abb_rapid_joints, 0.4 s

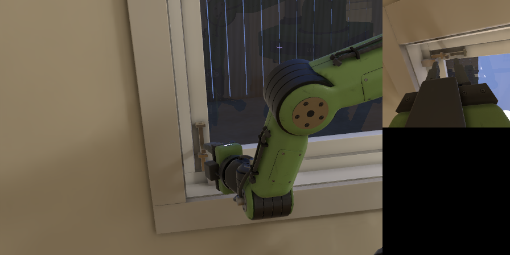R joints -47 98 -13 80 67 -10 -3, 543 69 706, 85 -51 -17, 14 -10 99, 37. Torso joints 139. Camera -89 825 1168, 63 -69 -37, -76 -65 -8
MoveAbsJ [-46.6,97.9,-12.9,79.8,67.0,-9.7,-2.7], vmax, fine, tool0;
g_MoveTo 37.4;
Set_torso [138.7];

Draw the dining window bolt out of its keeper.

MoveAbsJ [-46.7,100.2,-14.4,77.3,67.3,-10.2,-3.6], vmax, fine, tool0;
